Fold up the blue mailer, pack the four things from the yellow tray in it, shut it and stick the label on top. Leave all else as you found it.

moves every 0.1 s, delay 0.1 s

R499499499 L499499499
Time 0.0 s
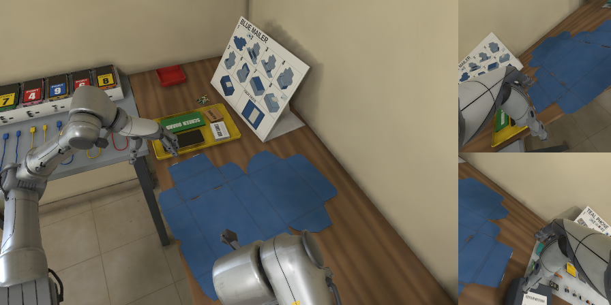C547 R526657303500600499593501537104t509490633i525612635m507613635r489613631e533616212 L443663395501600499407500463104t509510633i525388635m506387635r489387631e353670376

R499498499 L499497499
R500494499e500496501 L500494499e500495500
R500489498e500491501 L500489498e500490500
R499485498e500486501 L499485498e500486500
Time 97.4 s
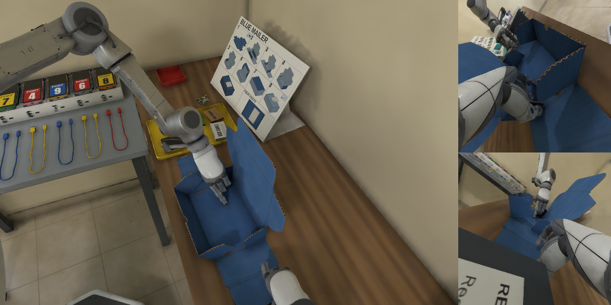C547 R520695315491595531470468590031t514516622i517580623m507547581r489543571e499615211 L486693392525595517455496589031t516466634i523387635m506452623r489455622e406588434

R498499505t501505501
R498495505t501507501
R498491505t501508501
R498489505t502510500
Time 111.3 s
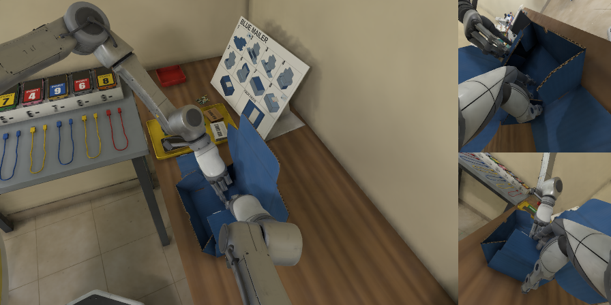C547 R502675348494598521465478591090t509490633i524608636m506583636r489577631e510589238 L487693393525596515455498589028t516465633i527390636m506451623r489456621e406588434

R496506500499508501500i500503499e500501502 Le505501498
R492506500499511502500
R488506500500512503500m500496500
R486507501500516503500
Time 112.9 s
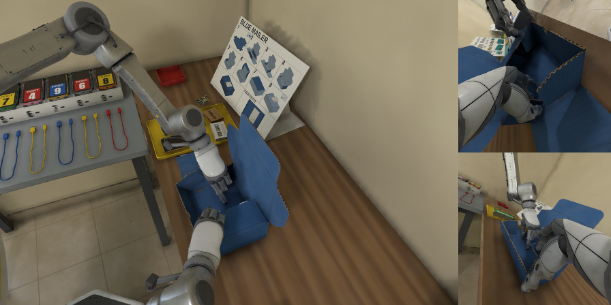C547 R481677343504587549524451584089t509490633i524611635m506580636r489577631e471658210 L487693393525596515455498589028t516465633i528391636m506451623r489456621e406588434

R496504503500512500500m500490497
R497505509499512499500
R502504513498512500500
R510503513495508503500
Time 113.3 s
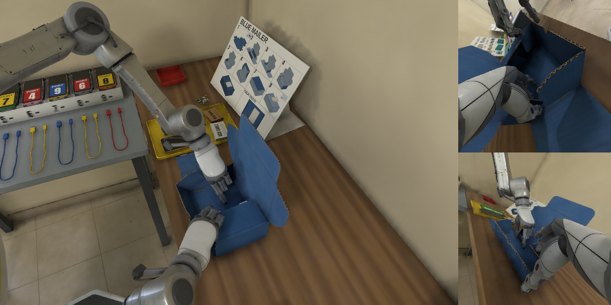C547 R480677345513586549538450578086t509490633i524611635m506574633r489577631e461669217 L487693393525596515455498589028t516465633i528391636m506451623r489456621e406588434

R518503513491503505500
R521504512489501506500e537480521
R521505511489501506500t501504501e535479521
R518504509490501506500t501506502
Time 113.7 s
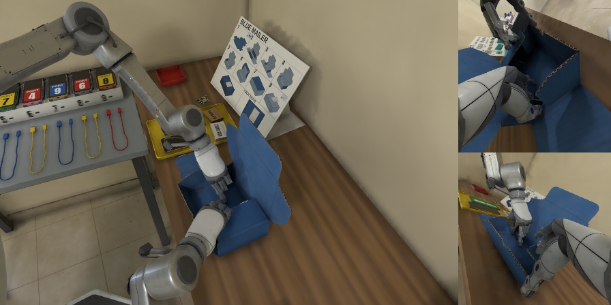C547 R486677350509592538544462581085t509489633i524611635m506568631r489577631e473663226 L487693393525596515455498589027t516464633i527392636m506451623r489457621e406588434

R513503506492501505500t500503501
R508501503495500502500
Rt500501500
R500500500500500500500t500500499
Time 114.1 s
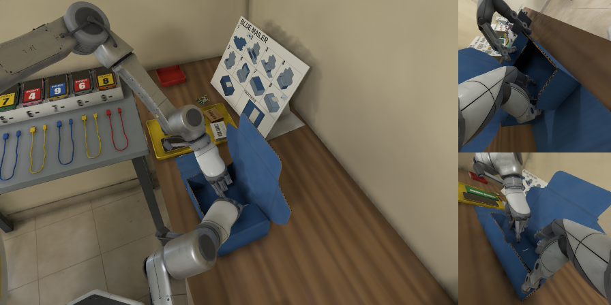C547 R491678352505595530547472584083t509491633i524611635m506570632r489577631e479660230 L487693393525596515455498589027t516464633i527392636m506451623r489457621e406588434

Rt500499499
Rt500500499r500501501
Rt501505502
hold
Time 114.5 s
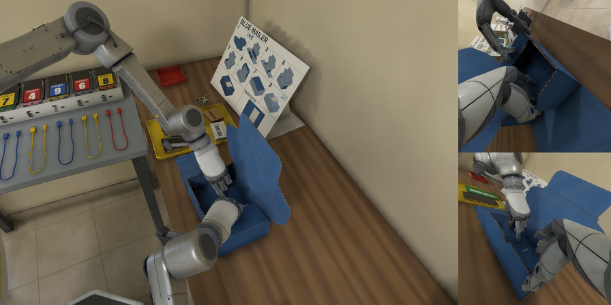C547 R491678352505595530547472584084t509491632i524611635m506570632r489577631e479660230 L487693393525596515455498589027t516464633i527392636m506451623r489457621e406588434

R500501500
R501502500498500501500
R501504502495499503500
R502506503492498505500
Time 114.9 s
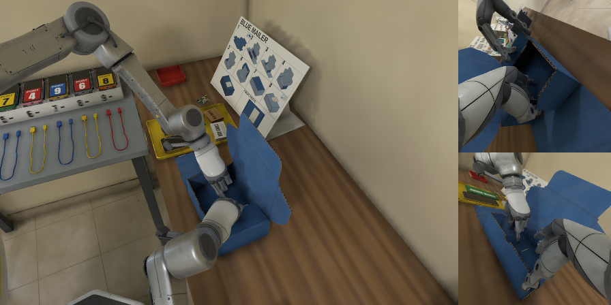C547 R491679352504596528547474584081t509493634i524611635m506570632r489577632e480658231 L487693393525596515455498589027t516464633i527392636m506451623r489457621e406588434

R502507503490498506500t499496499r500500499
R503508503489500506500t499493498
R505510502487504506500t499491497r499499499
R506511501486508506500r499499500
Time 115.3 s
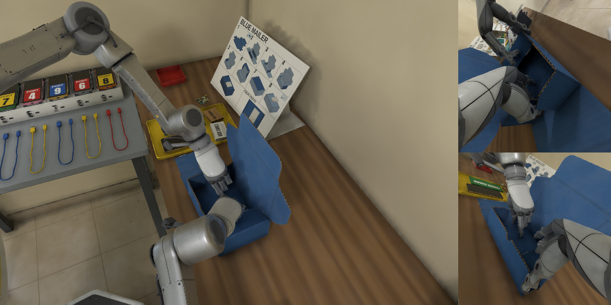C547 R491682353496599514548490587087t508488632i524611635m506570632r489577631e486653239 L487693393525596515455498589027t516464633i527392636m506451623r489457621e406588434

R506512499486511505500t500499499
R506512498487513503500t501506502r499501502
R506511497488513501500
R505508498491511500500
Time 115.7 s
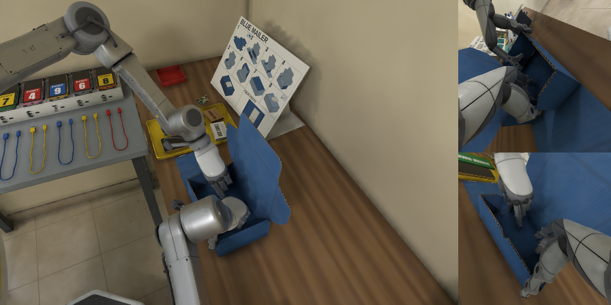C547 R493686352490599495562510578090t508484631i524611635m506570632r488577631e488652248 L487693393525596515455498589027t516464633i527391636m506451623r489457621e406588434

R503505499495506499500t501511504r501500499
Rt502516505
Rr502500498
R502502500501500500500t503521506r501498498
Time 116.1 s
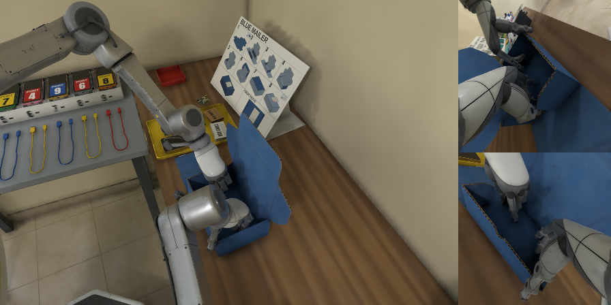C547 R494687351490599489568515572092t508482630i524611635m506570632r489578631e488652251 L487693393525596515455498589027t516464633i527391636m506451623r489457621e406588434

Rt503521506r500497499
Rt503520506r498495500
R499504498500498499500
R492505491500492497500
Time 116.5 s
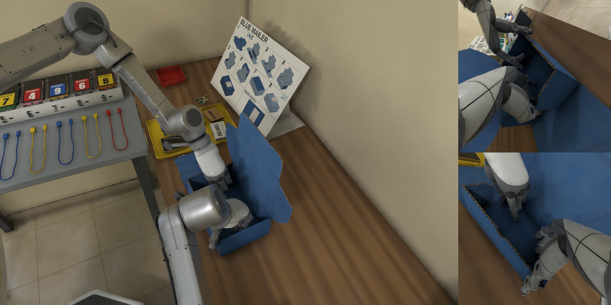C547 R494687351490599490568514572086t509489633i524611635m506570632r489577631e488652250 L488693393525596515455498589027t516464633i526392636m506451623r489457621e406588434

R489506486501486496500e503496478
R493505486502482496500t499492498r500501501
R498503488503481498500t497481495r500502501
R501502491504481499500t498486496r500502501
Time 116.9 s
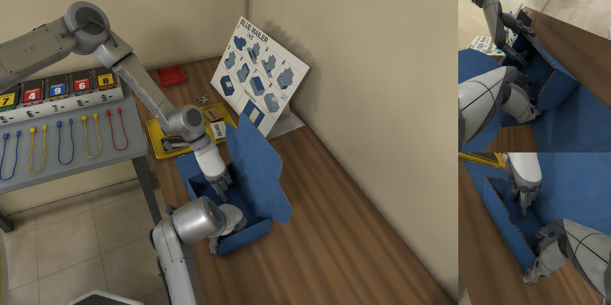C547 R491689346498599490552510585078t510497635i524611635m506570632r489577631e490650241 L488693393525596515455498589027t516464633i526392636m506451623r489457621e406588434

R503501492504481499500t500497499r499501501
R505501493504480499500r499499501
R506500494503482500500r499498500
R506500496502485501500r499496499
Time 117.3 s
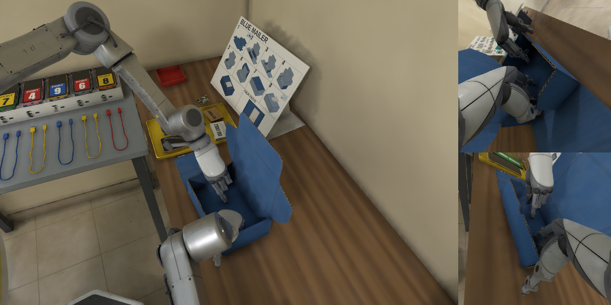C547 R493690343502600494526505596086t509489633i524611635m506570632r489578632e492644233 L488693393525596515455498589027t516464633i526392636m506451623r489457621e406588434

R506500497502488501500r499495497
R506501498502489500500t500501500
R507500498501488500500r500496497
R510498499500485500500r500497499
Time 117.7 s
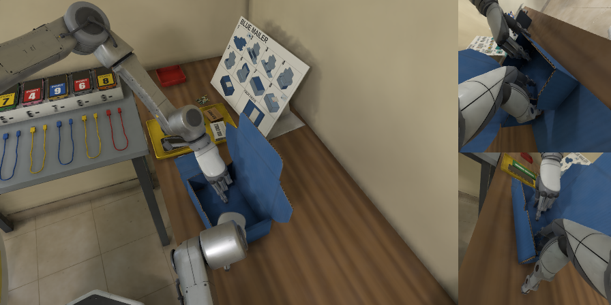C547 R495691342502600496508504600085t509490633i524611635m506570632r488575630e495639231 L488693393525596515454498589027t516464633i526392636m506451623r489457621e406588434

R511497500500484501500r500499501
R510497501501486501500r500500502
R508498500501489500500r500500502
R506499501500490500500r500501502
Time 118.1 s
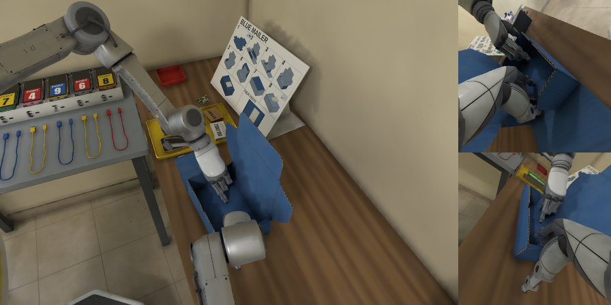C547 R499690342502600497487504599084t509490633i524611635m506570633r489576631e500631232 L488693393525596515454498589027t516464633i526392636m506451623r489457621e405588434

R506499502500489500500r500501502
R507499502500489501500r500501500
R507499502500489501500r500500499
R506498503500490500500r500500498
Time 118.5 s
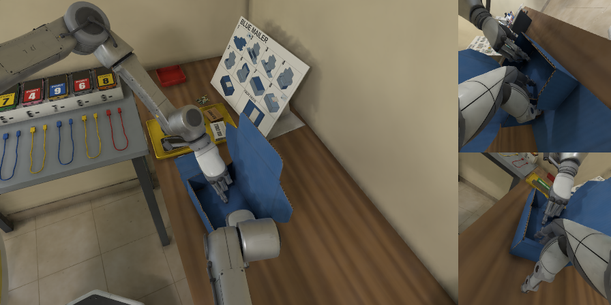C547 R502690343502600496471504596085t509490633i524611635m507571633r489577633e502626235 L488693393525596515454498589027t516464633i526392636m506451623r489457621e405588434

R505498503501491500500r500500499
hold
hold
hold
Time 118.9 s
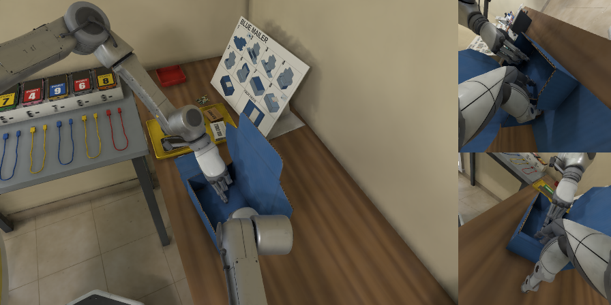C547 R504690344502600497462503592085t509490633i524611635m507571633r489577631e503625237 L488693393525596515455498589027t516464633i526392636m506451623r489457621e405588434

Rt502515501i502505498m500499502r500491501
Rt504525502i502495501r499485496
Rt505533503i504484504r499485495
Rt505533499i505483503m500495500r500501499
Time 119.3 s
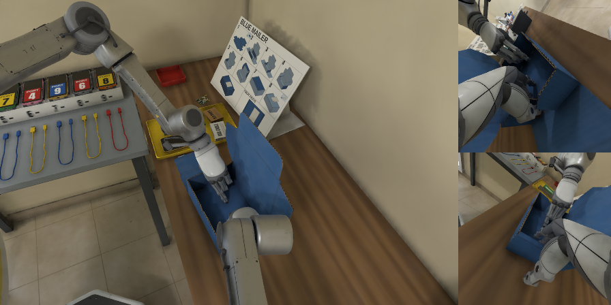C547 R504690344502600497462503592058t512513635i527603638m507571635r488567630e503625237 L488693393525596515455498589027t516464633i526392636m506451623r489457621e405588434

Rt506533495i502483502m499486493r501493501
Rt506532492i499483501m499486493r501486494
Rt505527492i498484500m499486493r500485493
Rt505525491i498484499m499487492
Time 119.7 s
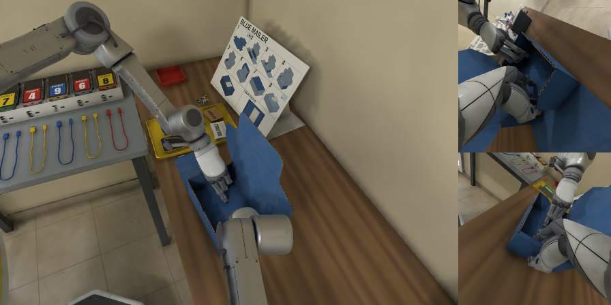C547 R504690344502600497462503592014t517542633i528581640m506563632r488564630e503625237 L488693393525596515455498589027t516464633i526392636m506451623r489457621e405588434

Rt506528488i497484498m500487492
R500499500t506530486i497484497
Ri497484496
Ri498489496m499486492
